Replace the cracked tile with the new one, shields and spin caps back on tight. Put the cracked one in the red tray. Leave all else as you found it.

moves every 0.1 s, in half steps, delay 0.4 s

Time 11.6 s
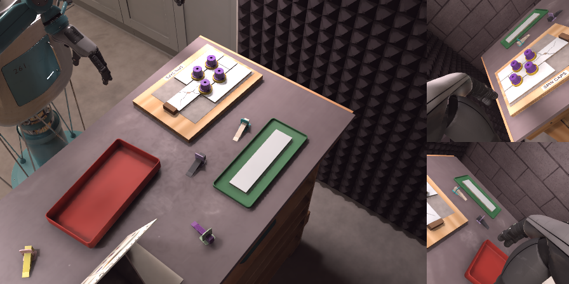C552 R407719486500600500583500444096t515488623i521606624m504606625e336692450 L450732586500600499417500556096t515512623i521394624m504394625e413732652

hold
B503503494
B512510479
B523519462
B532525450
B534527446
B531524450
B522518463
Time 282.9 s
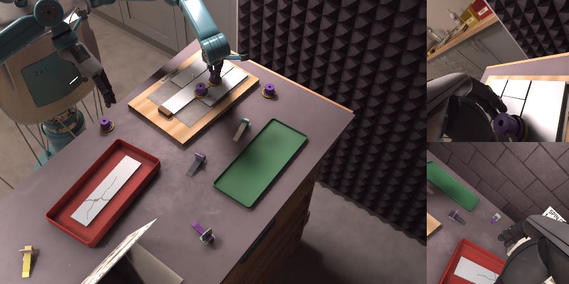C552 R414719467500600500569500428096t515488623i521606624m504606625e337691447 L490764527500600500521500402032t515477625i524430626m507429626e457706561

Lm500506500
Lt500495499i499504499m500503499
Lt501488496i499506498m500505497
Lt501485495i498508497m499507496
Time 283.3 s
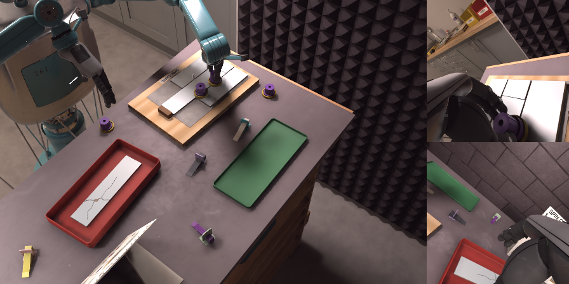C552 R414719467500600500569500428096t515488623i521606624m504606625e337691447 L490764527500600500520500402027t515474625i524433626m507432626e457706561

L500500500500512500500t501487496i499506498m499506497
L500500500500540500500t501485496i499509498m500508498
L501500502500570500500t501481494i499511497m500509497
L501500502500592500500i498511497e504464549
L500500500500602500500t501482495i498509497
L500500500500606500500t501483495m500507497
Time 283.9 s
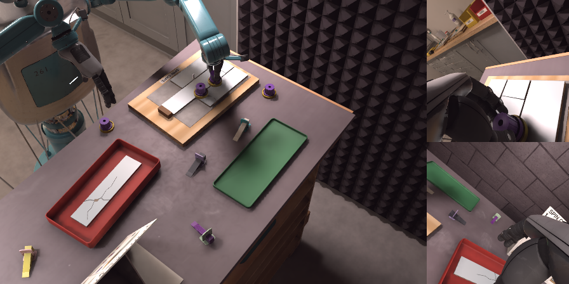C552 R414719467500600500569500428096t515488623i521606624m504606625e337691447 L490764527500600500517500401021t516471624i524435625m506435625e457706561

L501500502501606502500t501484496i499508498
L501500502501606502500t501485496i499507498m500506498
L500500500501608502500t501486496e513528602
L500500500498608501500i499506498m500505498
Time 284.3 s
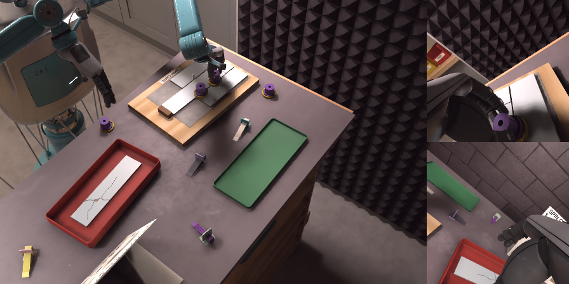C552 R414719467500600500569500428096t515488623i521606624m504606625e337691447 L490764527501600500456500410021t515471624i524436625m506435625e458700571

L502500501498606501500t501488497
L501500502500606500500m500505498
L502500501500606500500
L502500501501602502500
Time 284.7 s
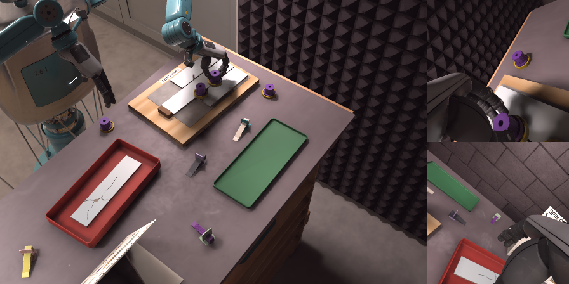C552 R414719467500600500569500428096t515488623i521606624m504606625e337691447 L489764527500600501405500469021t515472624i524436625m506435625e461700590

L502502501501596502500e487522548
L502502499499592502500
L502500499499588502500
L502500499499586502500e508522493
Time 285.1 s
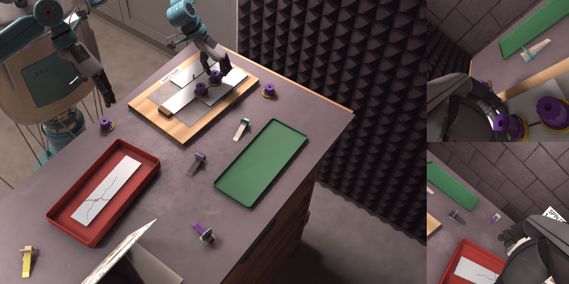C552 R414719467500600500569500428096t515488623i521606624m504606625e337691447 L489765527500600500411500546022t515472624i524436625m506435625e460709611

Re502502499 L502500499500588500500e514528477
L502500499501594502500
L500502500501600502500t500487496
L500502500501606502500
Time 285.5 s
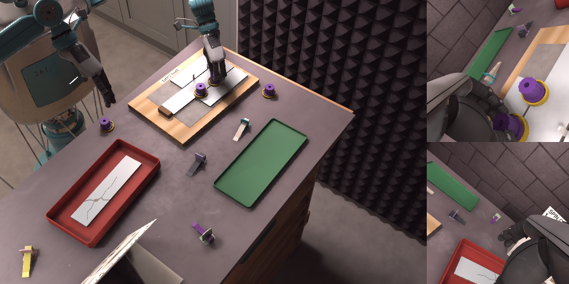C552 R414719467500600500569500428096t515488623i521606624m504606625e337691447 L489765527500600501461499592021t516472624i524436625m506435625e459714618

L500500500501608502500
L500500500501610502500t499486496i498508498m500507498
L499502498501610502500t499485496i498509498
L499500498502598501500m500508497e492496375
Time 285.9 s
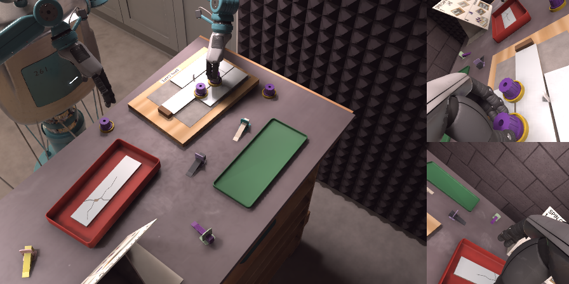C552 R414719467500600500569500428096t515488623i521606624m504606625e337691447 L490765527501600501528499596021t516472624i524436625m506435625e462718609

L498500499502570501500
L498500499502546499500t500486496m500507497
L500500500502538499500i499508498m500506498
L498500499502536501500t500487497i499507498e485486450
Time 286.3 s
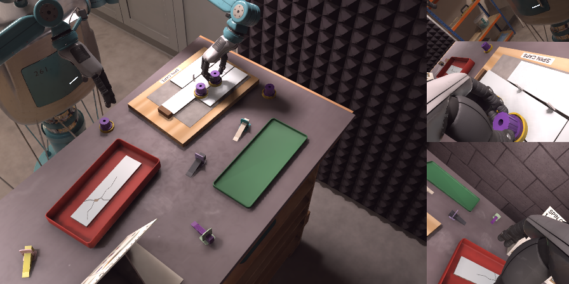C552 R414719467500600500569500428096t515488623i521606624m504606625e337691447 L490765527500600499589500546021t516471624i524435625m506435625e465720585

L498502499502536501500t500488497e481472449
L499500498502532499500t500488497i499506498m500505498e480472454
Lt500489497
Li499505499m500504499
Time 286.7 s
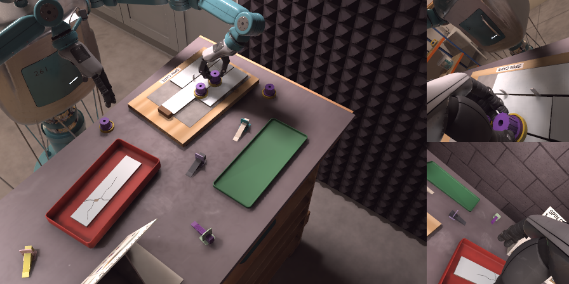C552 R414719467500600500569500428096t515488623i521606624m504606625e337691447 L490765527500600499600500506021t515471624i524436626m506435625e463719571

L500500500
hold
Lt500493499i499504499m500503499
L500500500500496500500t500498500i500501500m500501500
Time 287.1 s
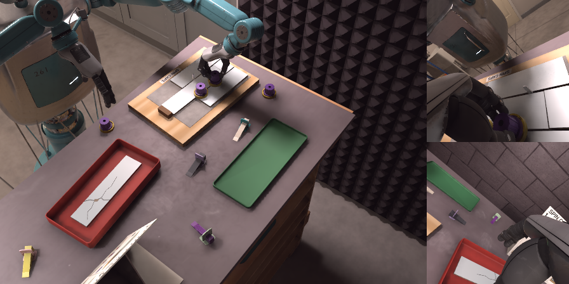C552 R414719467500600500569500428096t515488623i521606624m504606625e337692447 L490765527500600500599500486021t515472624i524436625m506435625e460715562

L500500500500490500500t500501500i500499500m500499500
L500500500500478500500t500501500i500498500m500498500
L500502500500458500500t500502500i500498500m500498500e513500552
L500502500499426498500t500502500i500497500m500497500
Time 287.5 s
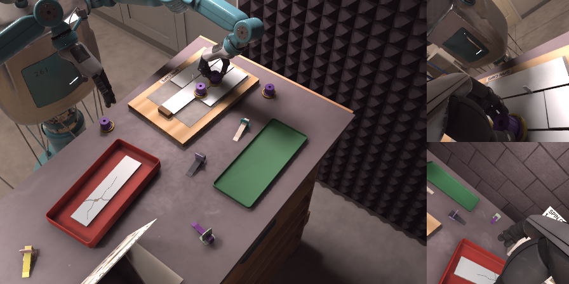C552 R414719467500600500569500428096t515488623i521606624m504606625e337692447 L490765527500600500599500486022t515472624i524436626m507435626e460715562

L501500502499402498500t500504500i500496500m500497500
L501498502500392500500t500502500m500497500
L500498500498390501500
L500498500498390501500
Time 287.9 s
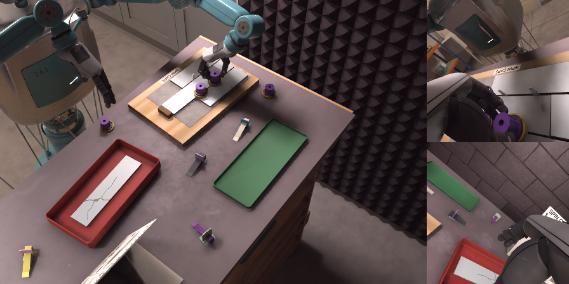C552 R414719467500600500569500428096t515488623i521606624m504606625e337692447 L490765526500600500599500510027t515475625i525433626m507433626e462714568

L498498501498392501500t501500500
L500500500498398501500i499500500
L500500500498404499500e476488567
L500500500498412499500
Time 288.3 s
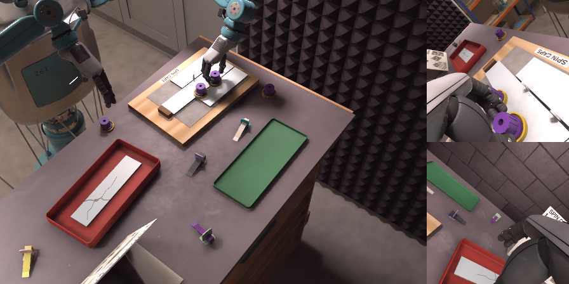C552 R414719467500600500569500428096t515488623i521606624m504606625e337691447 L490765527500600501554499584032t514477625i525430626m507429626e463712601

L498500501498418501500e488494529
L498500501500420500500e496512516
L500500500500418500500e503518503
L502500499499412498500e511520486
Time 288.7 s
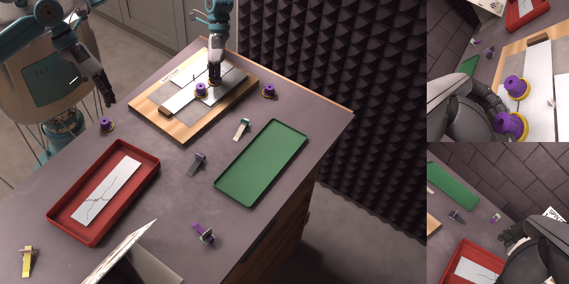C552 R414719467500600500569500428096t515488623i521606624m504606625e337691447 L490765527500600501494499600033t515477625i524430626m507429626e460711613

L502498499499406498500
L502500499500398500500
L501498498500392500500
L501498498499388498500
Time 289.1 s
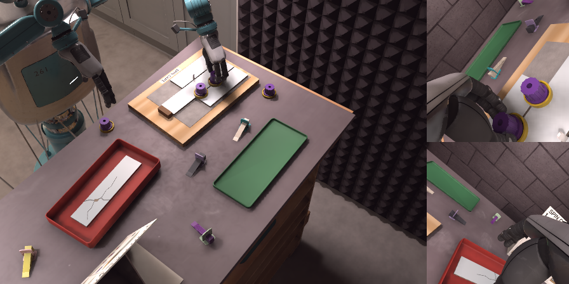C552 R414719467500600500569500428096t515488623i521606624m504606625e337691447 L489765527499600501438499579033t515477625i524430626m507429626e458712617

L502500499501388498500e509470397
L500502500502390499500e502470393
L500500500502390499500
L498500501502388499500e492492402
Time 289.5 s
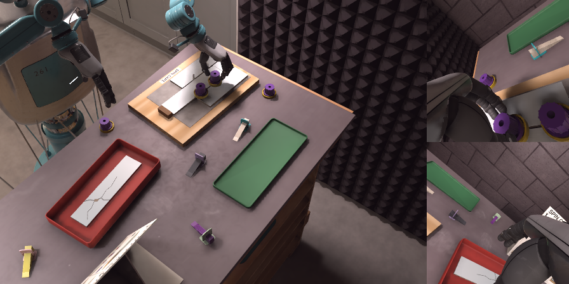C552 R414719467500600500569500428096t515488623i521606624m504606625e337691447 L490765527499600499400499504033t515477625i524430626m507429626e462709601

L498502501502390501500e489494405
L500500500502390501500e483494413
L500500500500390500500e482502426
L499498498499392498500e485514434
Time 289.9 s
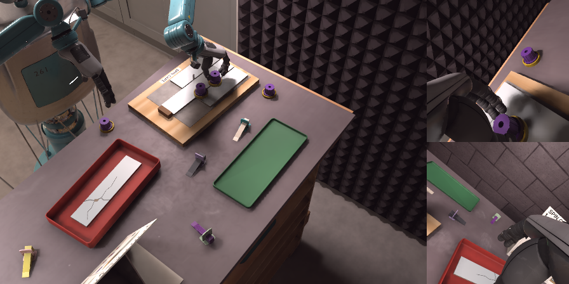C552 R414719467500600500569500428096t515488623i521606624m504606625e337691447 L490765527500600499422500438033t515477625i524430626m507429626e463705585

L499498498502416499500e487516450
L500498500500458500500
hold
L502500499
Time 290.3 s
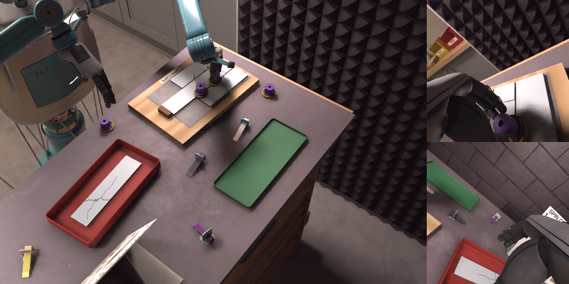C552 R414720467500600500569500428096t515488623i521606624m504606625e337692447 L490765527500600499492499400033t515477625i524430626m507429626e459705567

hold
Lt500494500i500507500m500506500
hold
Lm500506500
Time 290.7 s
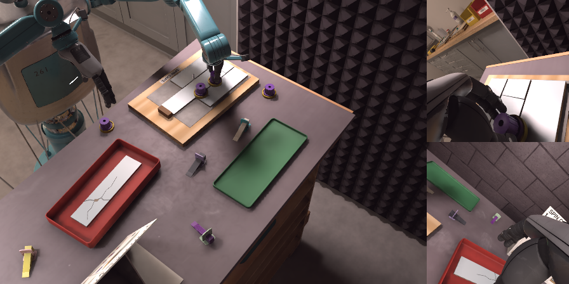C552 R414719467500600500569500428096t515488623i521606624m504606625e337691447 L490765527500600500521500402033t515477625i524430626m507429626e458707561

Lt500496499i500503499m500502499
Lt501489496i499506497m500505497
Lt501484495i499508497m499507496
L500500500500516500500t501486496m499506497
L498500501500544500500t501481494i499510497m499508496
L500498500500572500500t502478493i498512497m500510497e504470534
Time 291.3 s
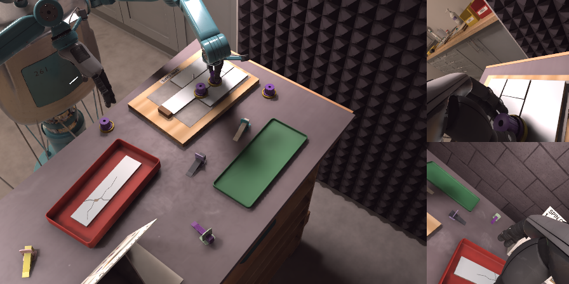C552 R414719467500600500569500428096t515488623i521606624m504606625e337691447 L490765527500600500521500402024t515473625i524435626m507434626e458707561

L501498502500592500500t501477492i498512496m500510496
L501498502500602500500i498513496e504464563
L501500502500606500500t501478493i498512496m500509496
L501500502500608500500t501480494i498511497m500508497
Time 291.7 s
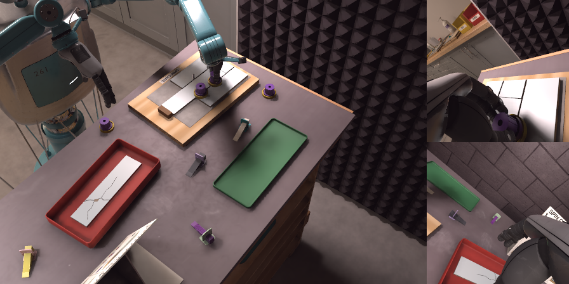C552 R414719467500600500569500428096t515488623i521606624m504606625e337691447 L490765526500600500499500400021t516471624i524435625m506435624e458704565

L501500502500608500500t501481494i498510497m500507497
L502500501500606500500t500483495i499509498m500506498e514532604
L502500501500606500500t500484495
L502500501499606502500t500485496i499508498m500505498
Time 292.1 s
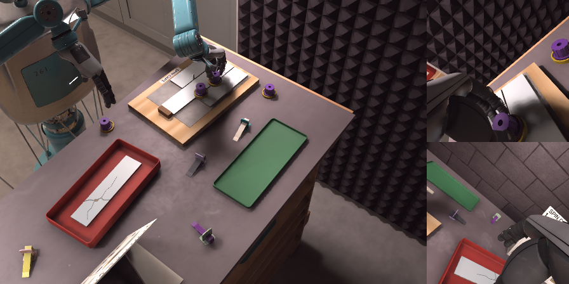C552 R414720467500600500569500428096t515488623i521606624m504606625e337692447 L489765527500600500438500422021t516471624i524436625m506436625e459699575

L502500501499608502500t499486496
L502500501498606501500t499487497i498507498m500504499
L502500501500602500500t499488497e485532569
L502500501500596500500
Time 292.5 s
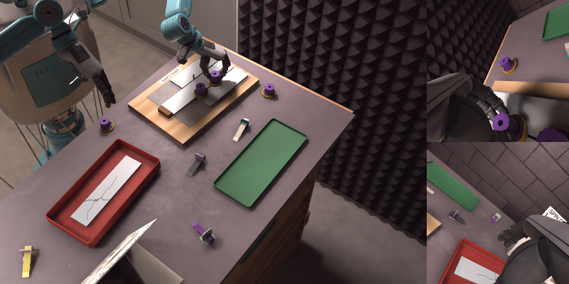C552 R414719467500600500569500428096t515488623i521606624m504606625e337692447 L489765527500600500400500491021t516472624i524436626m506436625e462704596

L502502501499590502500t499489497i499507498
L502502501499588502500
L502500499499588502500m500504498
Re500500500 L504500499499588502500e515524473
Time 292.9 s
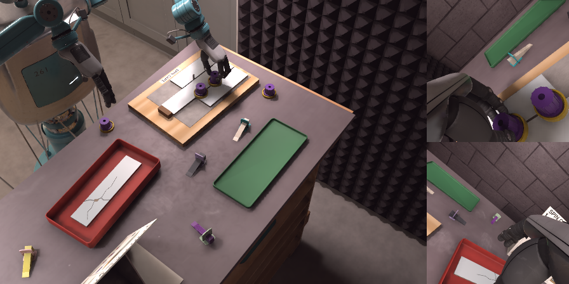C552 R414719467500600500569500428096t515488623i521606624m504606625e337691447 L489765527500600501429499570022t516472624i524435626m506435625e459713617

L502500499501592502500
L502502499501600502500
L502500499501606502500t500487497i499508498m500505499
L502500499499608502500t500486496m500505498
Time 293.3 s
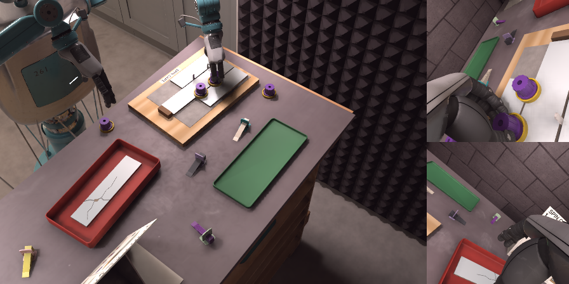C552 R414719467500600500569500428096t515488623i521606624m504606625e337691447 L489765527501600501479500598022t515472624i524435626m506435625e459715617

L502500499501608502500
L499502498501608502500t499488496
L499500498501594502500e494496379
L499500498502568501500
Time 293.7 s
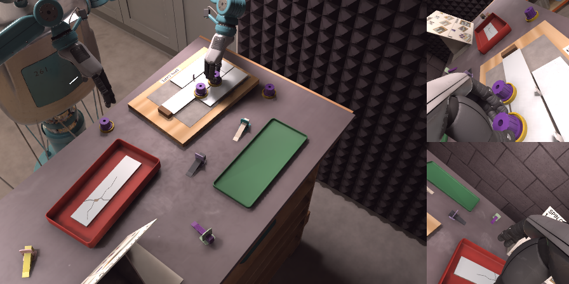C552 R414719467500600500569500428096t515488623i521606624m504606625e337691447 L490765527501600500549499587022t516472624i524435626m506435625e464719604

L499500498502546499500t499486496i498509497
L498500499502538499500t500485496i498510497m500506498
L498500499502536501500t500484495e486486452
L498502499502536501500t500483495m500507498e482472447
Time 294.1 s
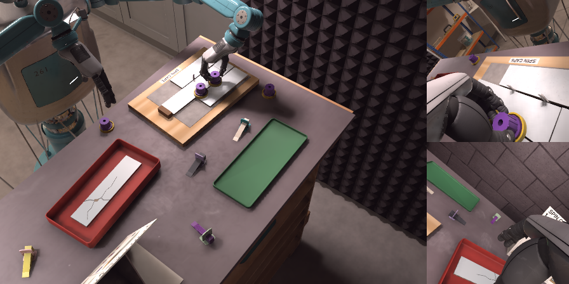C552 R414719467500600500569500428096t515488623i521606624m504606625e337691447 L490766527500600499596500529021t516471624i524435626m506435625e465719579

L499500498502528499500m500506498e482476459
L500498500
hold
Lt500484495m500505498
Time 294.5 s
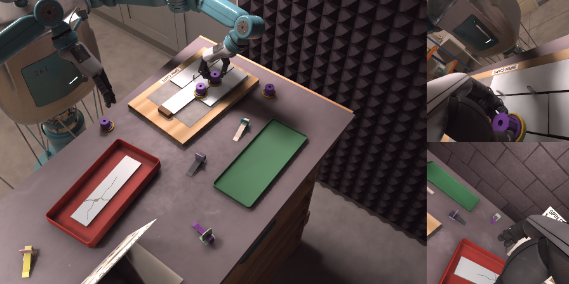C552 R414719467500600500569500428096t515488623i521606624m504606625e337692447 L490766527499600500600501495021t515472624i524436625m506436625e461716565

hold
Lt500492498i499504499m500503499
L499500498500496500500t500499500i500500501m500501500
L499500498500486500500t500501500i500499500m500499500
